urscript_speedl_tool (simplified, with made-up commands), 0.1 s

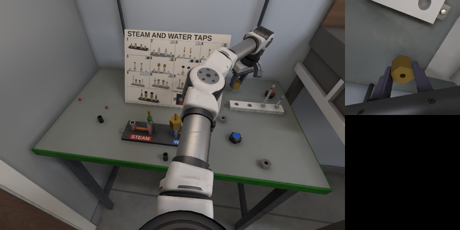R 295 460 654, -8 98 18, -92 0 -40, 36. Base. Head 8 46. Camera 514, 0 72 70, 100 0 0

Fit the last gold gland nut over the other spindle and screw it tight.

speedl(in_tool([0.162, 0.036, -0.134, -0.05, -0.02, -0.19]), a=5)
rq_move(189)
set_base([0.000, 0.000, 0.00])
set_head([0.00, 0.00])
